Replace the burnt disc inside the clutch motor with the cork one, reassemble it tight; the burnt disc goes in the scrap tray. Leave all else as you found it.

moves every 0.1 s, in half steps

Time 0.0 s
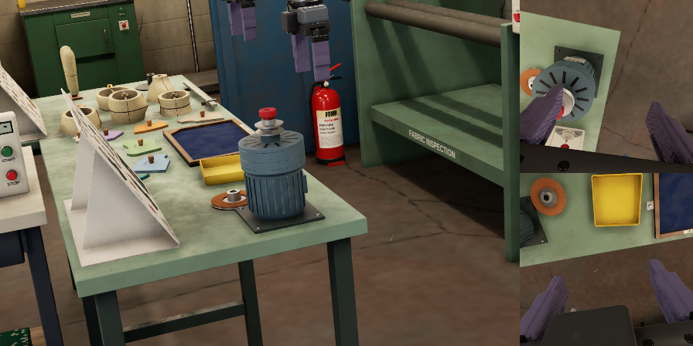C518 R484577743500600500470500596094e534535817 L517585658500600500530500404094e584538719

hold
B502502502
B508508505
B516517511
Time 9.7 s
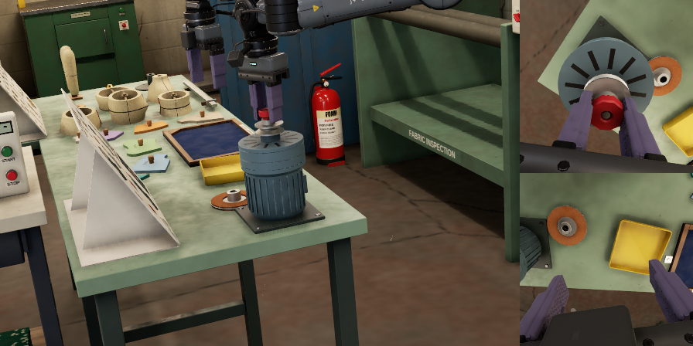C518 R463598723500600500447500585094e538538773 L494608671500600500422500563032e577546648

L500494500502394501500
L500494500502394501500
L500494500502394501500
L500494500502394501500
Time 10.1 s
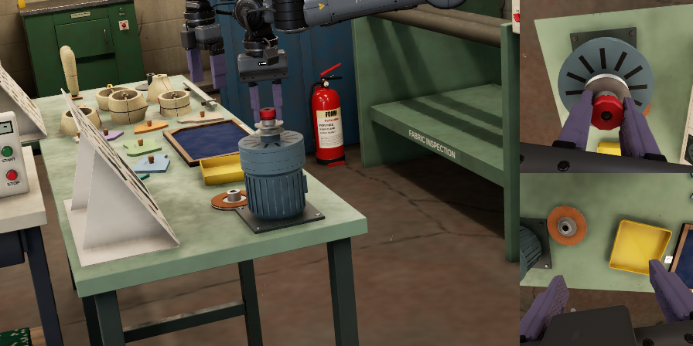C518 R462598723500600500447500585094e538538773 L494608671500600500401500487032e580545647

L500494500502394501500
L500494500502394501500
L500494500502394501500
L500494500502394501500
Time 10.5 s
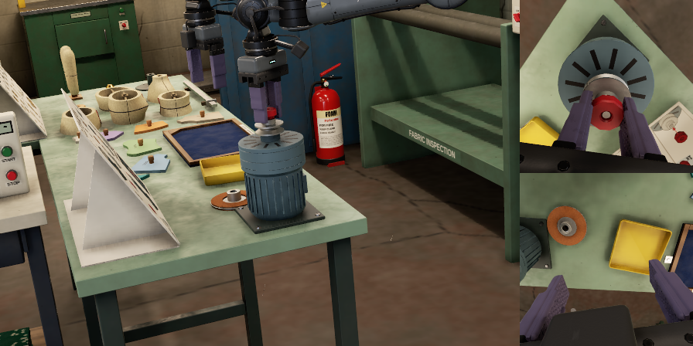C518 R462598723500600500447500585094e537538773 L494608671500600500442500419032e581545646

L500494500502394501500
L500494500502396501500
L500494500502396501500
L500494500502396501500
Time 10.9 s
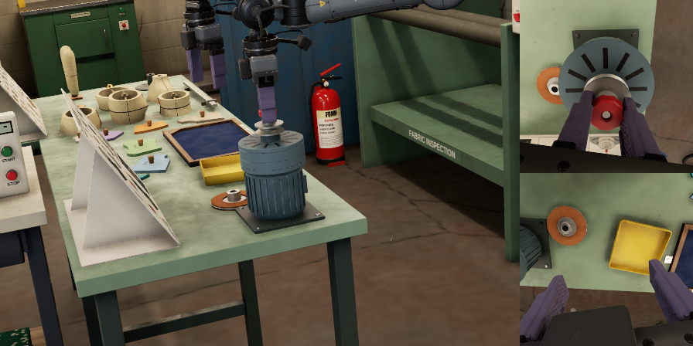C518 R462598723500600500447500585094e537538773 L494608671500600500519500402032e580545646

L500494500502396501500
L500494500502396501500
L500494500502396501500
L500494500502396501500
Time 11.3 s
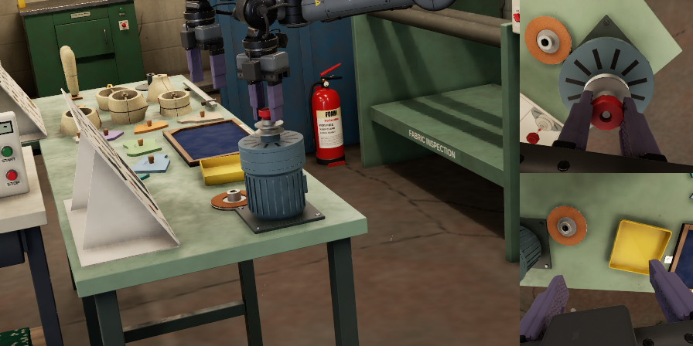C518 R462598723500600500447500585094e537538773 L494608672500600500584500446032e577546647

L500494500502396501500
L500494500502396501500
L500494500502396501500
L500494500502396501500
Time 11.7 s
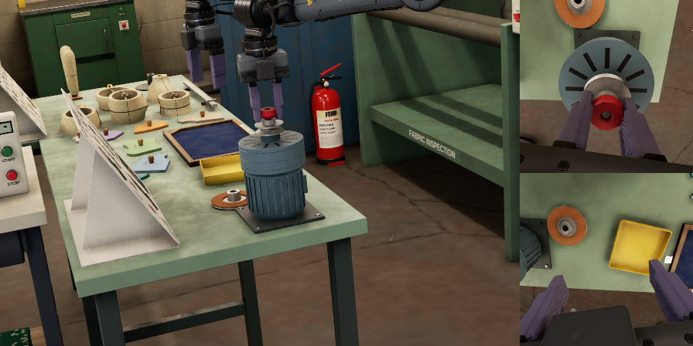C518 R462598723500600500447500585094e537538773 L494608672500600500597500524032e572546648

L500494500502396501500e490500503
L500494500502394501500e501500496
L500494500500394500500e501500496
L500494500500396500500e501498496
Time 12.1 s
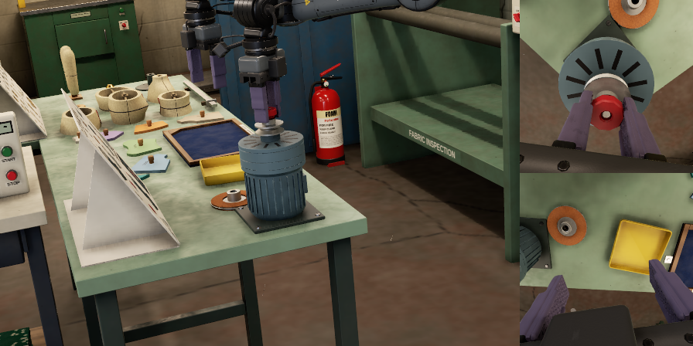C518 R463598723500600500447500585094e538538773 L494608672500600500549500587032e571546649

L500494500500396500500e500502494
L500494500500396500500e496502492
L500494500500404500500e494502493
L500494500500440500500
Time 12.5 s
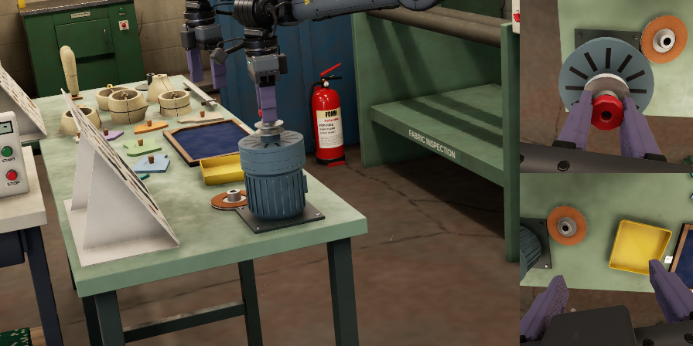C518 R462598723500600500447500585094e537538773 L494608672500600500478500598032e571545649

L500494500500480500500
hold
hold
L500494500500500500512
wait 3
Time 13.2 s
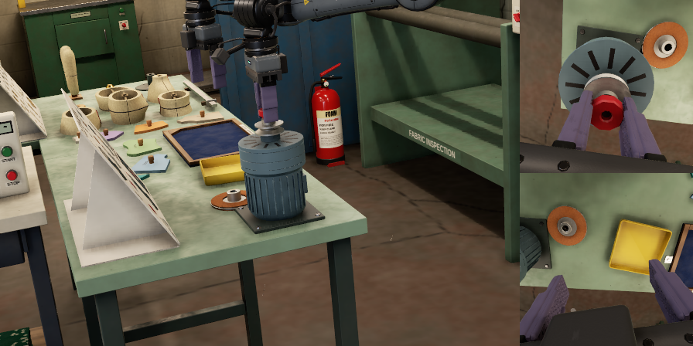C518 R462598723500600500447500585094e537538773 L494608672500600500474500597032e570545650

hold
hold
L501504498500508500500
R500500500 L500506500500524500500
